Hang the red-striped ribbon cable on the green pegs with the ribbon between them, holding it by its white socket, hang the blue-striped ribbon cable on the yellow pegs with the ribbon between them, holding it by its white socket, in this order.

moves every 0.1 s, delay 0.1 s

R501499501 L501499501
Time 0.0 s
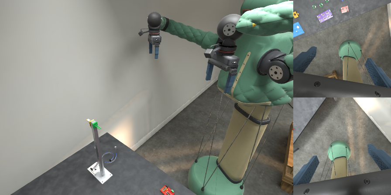C531 R512582528500600500471500596110e540547650 L573576404500600500471500596110e685491352

hold
L502498499
L502498498500500501500
L503497496
R502498500 L503497494500499501500
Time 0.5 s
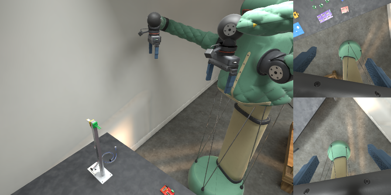C531 R512583528500600500471500596110e540547649 L573576403499600500471500596110e686492351

L503496491501499502500e500501499
L503496490e502501499
L504495489500500502500e503504497
L505496487500499503500e506506496
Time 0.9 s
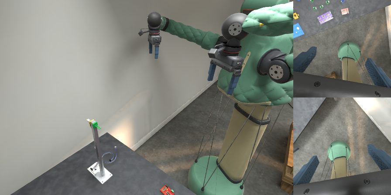C531 R512582527500600500471500596110e539546649 L574575400497600501470498595110e689493351

L505495485501499503500e509506496
L506496484501499503500e510507495
L506496483501499504500e510509495
L507496481501499504500e512509495
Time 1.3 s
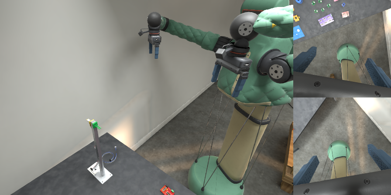C531 R512582527500600500471500596110e539547649 L576574392492600503469495595110e698498348

L507496480501499504500e512511494
L507497480502499504500e512513493
L507498480502500504500e513514493
L507498480502500505500e513516493
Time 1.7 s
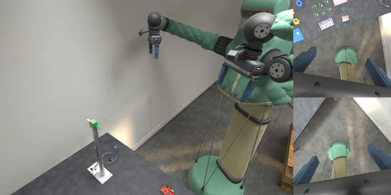C531 R512582527500600500471500596110e539547649 L578573383486599506469490594110e707505345

L507499480501500505500e513517493
L508500480502500505500e513518493
R501499502 L507502480502500505500e512520492
L506503481502500505500e510522491
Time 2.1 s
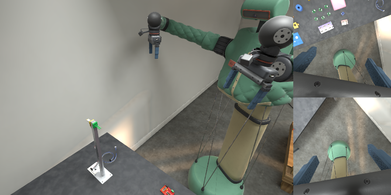C531 R512582527500600500471500596110e539547649 L580574375479598508469485594110e714513342

L506504482502501505500e510524491
L505505484502502506500e509526491
L504507484502502506500e508527491
L503508486502502506500
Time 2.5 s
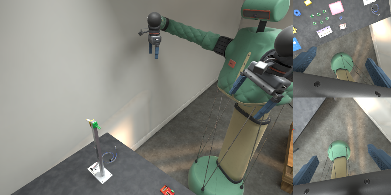C531 R512582527500600500471500596110e539547649 L582577366471595513473479594110e723528337

L501509488502502506500
L499510490502503505500e500532489
L497511491502504505500e497536488
L495511493502504506500e494536489
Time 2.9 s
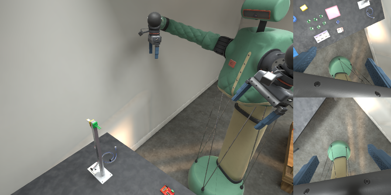C531 R512582527500600500471500596110e540547649 L581582361464592518479474594110e726542334

L494512496502505506500e492538489
L492512500502505506500e488541488
L490512502502506506500e484546487
L487511504501506506500e480547487
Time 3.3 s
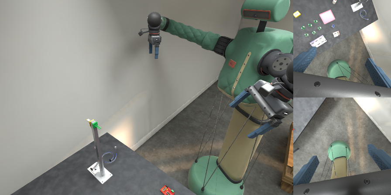C531 R512582527500600500471500596110e540547650 L578586360458588523487470594110e726551332

L484512507501507506500e476548487
L483511509501507505500e474545488
L481509511500507505500e472542490
L480508513500508506500
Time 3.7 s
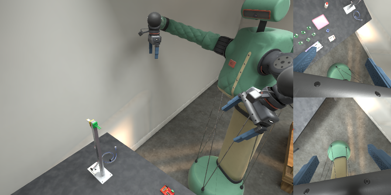C531 R512582527500600500471500596110e540547650 L569592363454584529501468595110e718568327

Re497502496 L479507515499508506500e468537492
L478506518499508506500e465536493
L476504521498509506500e461534493
L474504523498509505500e458531494
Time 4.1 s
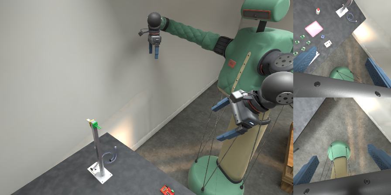C531 R512582527500600500471500596110e540547650 L560596369451580534515470594110e708579325

L476502522498508505500e461523496
L477501523498509505500e463519497
L478499524498509505500e462516498
L478498525497508505500e461515499
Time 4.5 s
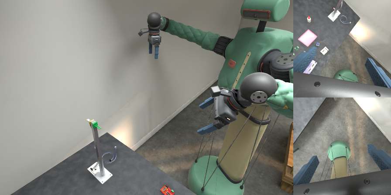C531 R512582527500600500471500596110e540547650 L549597378450578538529474592110e695586323

L479498525497508505500e464511499
L479497525497508505500e463509500
L480496524497508504500e462506501
L482495525496508504500e463506502
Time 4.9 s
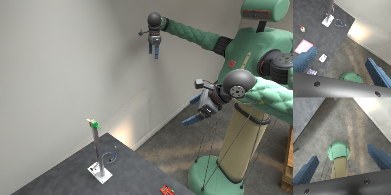C531 R512582527500600500471500596110e540547650 L541596386450577540539479590110e685588323

L483495525496508504500e465504502
L484495524496507504500e468501502
L485494523496506504500e468500503
L487494522497506503500e471501503
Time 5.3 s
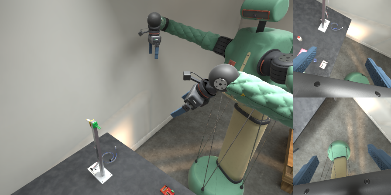C531 R512582527500600500471500596110e540547650 L533595396450576541550487585110e673588324

L489495520497506503500e472499504
L489494518497505503500e475498503
L490494517497504503500e474498504
L492495516497504502500e476498504
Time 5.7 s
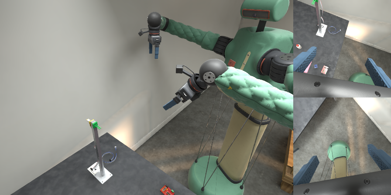C531 R512583527500600500471500596110e540546650 L528593403450576542557492582110e664587324

L493495515497504502500e478498504
L494495513497504502500e480499504
L495496511498503502500e482499504
L496496509498502501500e486499502
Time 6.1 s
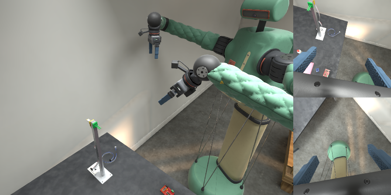C531 R512582527500600500471500596110e540546650 L524592409451576541562498578110e657585326

L498497508498502501500e486499503
L499497506e489501502
L500497504
hold
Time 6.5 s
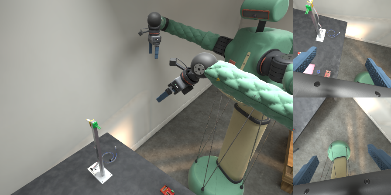C531 R512582527500600500471500596110e540547650 L523592411451577541564500577110e655583326

hold
L501498501
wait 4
L502497502
hold
hold
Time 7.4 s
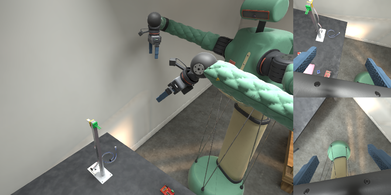C531 R512582527500600500471500596110e540547650 L523591411451577541564500577110e655583326

L501499502500500501460
L495501502500500501460
L488503503500500500460
L478507504500500500460
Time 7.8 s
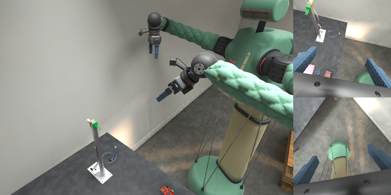C531 R512582527500600500471500596110e540547650 L522592412450576541564500577096e652584327

L468510505500500500460
L459514505500500500463
L453516506e454510517
L449517507e452509519
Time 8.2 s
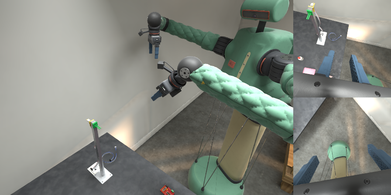C531 R512582527500600500471500596110e540547649 L507597413451576542564499577030e638588331

L450515507499500501500
L451516507
L450515506
L449516506e455509526
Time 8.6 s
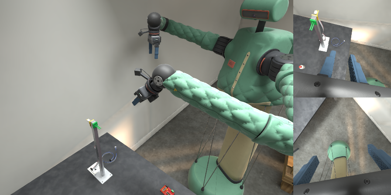C531 R512582528500600500471500596110e540547650 L485605415451577541564500577030e621591339

L450517506
L449517505
L448517505
L448516506
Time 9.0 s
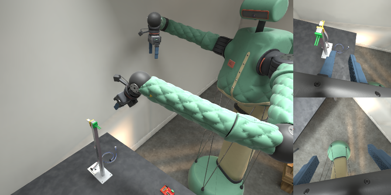C531 R512582528500600500471500596110e540547650 L463613417451577541564500577030e605594350

L449516506e455506539
L451515505e456504541
L452514504e457504544
L458513504e459504544
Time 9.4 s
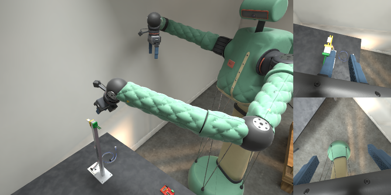C531 R512583528500600500471500596110e540547650 L444620419451577541564500577030e592596360

L465511503e465503541
L476507501
L484503500
L494500499
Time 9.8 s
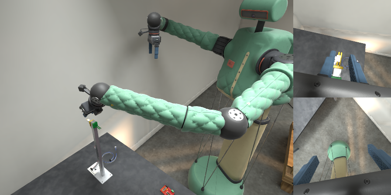C531 R512583528500600500471500596110e540546650 L427626421451577541564500577030e579596374

L499498499
hold
hold
hold
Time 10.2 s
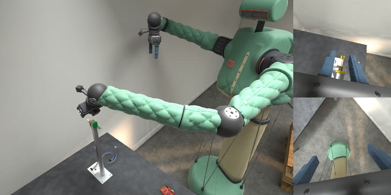C531 R512582528500600500471500596110e540546650 L426626421450577541564500577030e579596375

L502498500
L503501500
L504506499
L505510498
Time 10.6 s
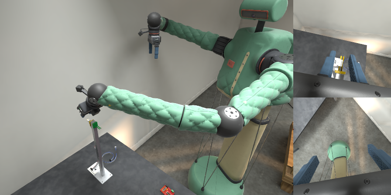C531 R512583528500600500471500596110e540547650 L426627421450577541564500577030e579596375

L505512498
L504512499
L503512500
L502507500
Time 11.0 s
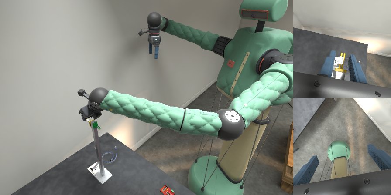C531 R512582528500600500471500596110e540546650 L427633421450577541564500577030e580600374

hold
hold
L502498499500499500470
hold
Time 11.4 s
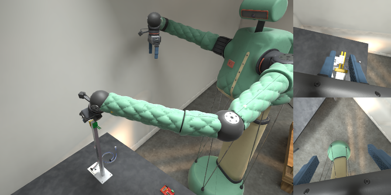C531 R512583528500600500471500596110e540547650 L427634421450577541564500577030e580601374

hold
hold
hold
hold
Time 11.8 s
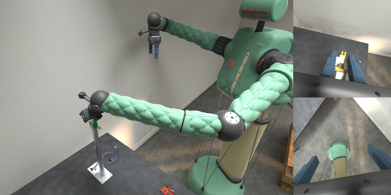C531 R512583528500600500471500596110e540547650 L427635421450577540563500577010e580601374

hold
hold
hold
hold
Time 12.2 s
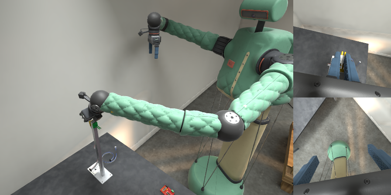C531 R512583528500600500471500596110e540547650 L427635421450577540563500577010e580601374

hold
hold
L502498498
L503497497
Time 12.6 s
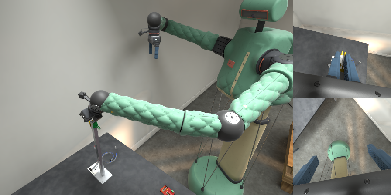C531 R512583528500600500471500596110e540547650 L427634421450577541563500577010e580601374

hold
L502498498
hold
hold
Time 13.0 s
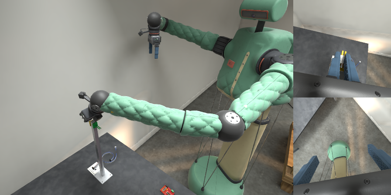C531 R512582528500600500471500596110e540546650 L427634420450577541563500577010e581601374

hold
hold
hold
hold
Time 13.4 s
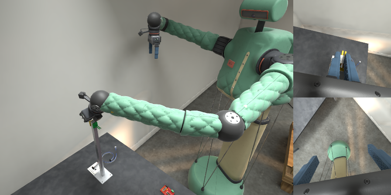C531 R512583528500600500471500596110e540547650 L427634420450577541563500577010e581601374

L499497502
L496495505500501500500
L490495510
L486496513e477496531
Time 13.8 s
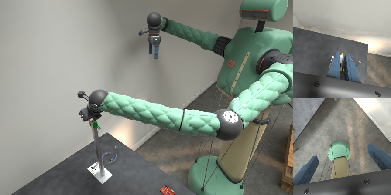C531 R512583528500600500471500596110e540547650 L426634421451577541564500577010e579601375

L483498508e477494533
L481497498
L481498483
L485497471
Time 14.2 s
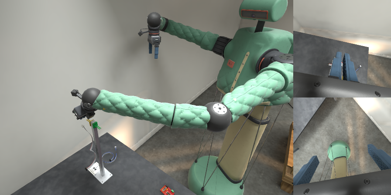C531 R512583528500600500471500596110e540546650 L416633422451577541564500577000e571597386

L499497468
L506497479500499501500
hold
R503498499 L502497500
